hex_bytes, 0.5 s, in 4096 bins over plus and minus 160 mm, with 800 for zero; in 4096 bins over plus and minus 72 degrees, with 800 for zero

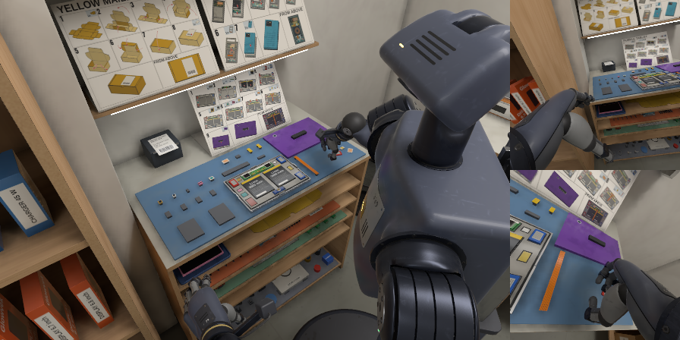R 238 774 962, -1 100 0, -28 0 96, 15, tips 17 25 106, 17 68 108, 7 44 74, -10 40 66, -21 39 59. L -92 672 354, 16 83 53, 71 28 -64, 96, tips 15 12 123, 21 -106 124, 4 -106 125, -13 -107 122, -28 -104 102. Camera 817, -2 66 75, 100 4 0

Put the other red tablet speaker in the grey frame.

50895E8908027FC91FD9880380E80180480C8008007FD80B80980480C7FB7F8812800800800800800800000800800800800800800800800800800800800800800800
